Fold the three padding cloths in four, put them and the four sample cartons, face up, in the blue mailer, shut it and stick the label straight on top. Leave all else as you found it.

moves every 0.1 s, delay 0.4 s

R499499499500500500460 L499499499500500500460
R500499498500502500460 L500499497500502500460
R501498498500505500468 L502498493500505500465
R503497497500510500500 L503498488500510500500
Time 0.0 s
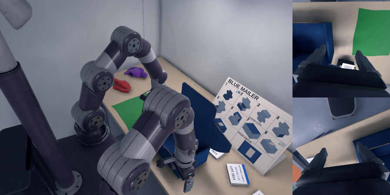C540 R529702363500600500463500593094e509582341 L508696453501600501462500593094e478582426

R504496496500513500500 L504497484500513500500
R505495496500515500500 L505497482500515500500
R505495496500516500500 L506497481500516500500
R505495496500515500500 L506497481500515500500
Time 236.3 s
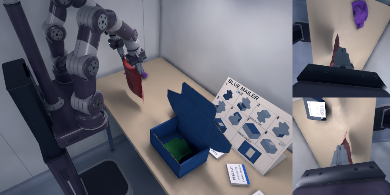C540 R485662496518598511418521447002e448567439 L455662542518598511582479553002e400564504

hold
hold
hold
hold
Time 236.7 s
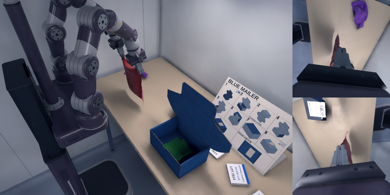C540 R485662496518598511418521447002e448567439 L455662542518598511582479553002e400564504

hold
hold
hold
hold
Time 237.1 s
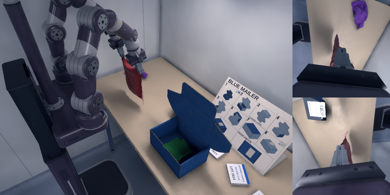C540 R485662496518598511418521447002e448567439 L455662542518598511582479553002e400564504

R492500494499500502500 L492500495499500502500
R485500488498500504500 L484500490497500504500
R476500481496500507500 L475500484495500507500
R470501477494500508500 L469501481495500509500
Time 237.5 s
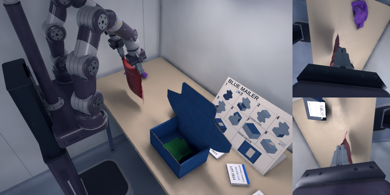C540 R485662496518598511418521447002e448567439 L455662542518598511582479553002e400564504

R468503476494500509500 L467502479494500509500
R468503476494501510500 L467502478494500509500
R467503477494500509500 L467503477494500509500
R467504477494500508500 L468504477494500509500
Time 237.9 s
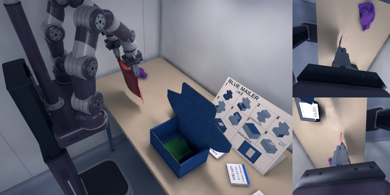C540 R477663491511599507417513446002e446566437 L447663537511599507583487554002e397563502

R468505478495500508500 L468505478494500508500
R469507478495500509500 L468507478495500508500
R469510478494500509500 L469510478495500508500
R471515480494500509500 L471514480494500509500
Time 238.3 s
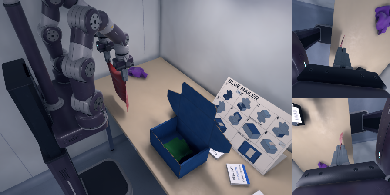C540 R462664481498600499416498446002e443565432 L432664528498600499584502554002e392562499

R476522484495500509500 L476521483494500509500
R483528488495500508500 L483528488495500508500
R491532493496500507500 L491532493496500506500
R497534497497501505500 L497534497497500505500
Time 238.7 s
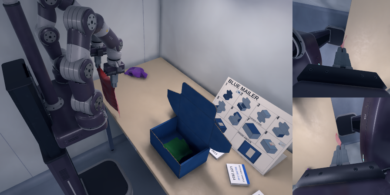C540 R448669472486599491417484446002e440564430 L418668519486599491583516554002e388562496

R499535499497501504500 L499535499497500504500
R500535500498500504500 L500534500498500503500
R501535500498500504500e515524534 L500534500498500502500e518512513
R502535500498500503500e515527532 L502534501498500502500e530528523
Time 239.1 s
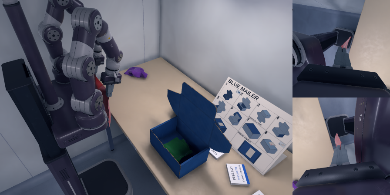C540 R442682468475596484420471448002e443568439 L412682515475595484580530552002e398565503

R504534502499500502500e515529527 L505534503498500503500e536529527
R509532505500500502500e516528525 L509533505499500502500e531530522
R514530509500500502500 L514530509500500501500e525529518
R517527511 L518526512500500501500
